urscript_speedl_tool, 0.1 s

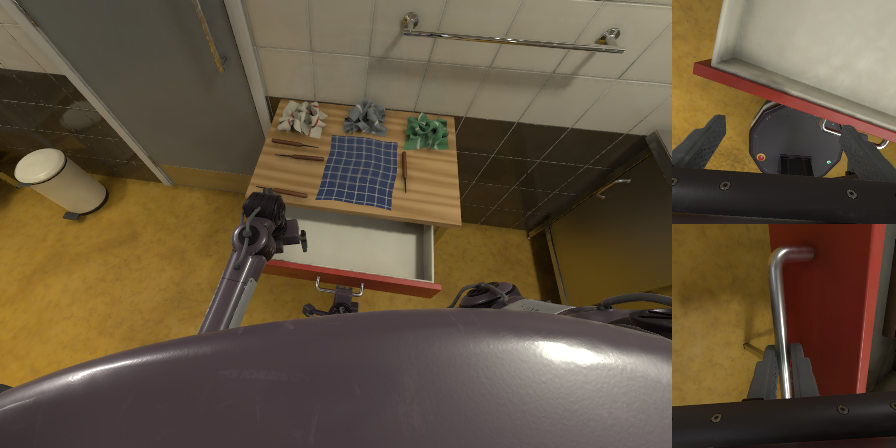R 25 860 220, 9 76 64, 11 -65 76, 12. L -145 698 297, 0 100 0, 99 0 11, 110. Base. Camera 902, 0 88 47, 100 0 0

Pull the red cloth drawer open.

speedl(in_tool([0.000, -0.021, -0.017, 0.00, 0.00, 0.00]), a=5) # right
rq_move(255) # right
speedl(in_tool([0.000, 0.000, 0.000, 0.00, 0.00, 0.00]), a=5) # left
rq_move(0) # left
set_base([0.000, 0.000, 0.00])
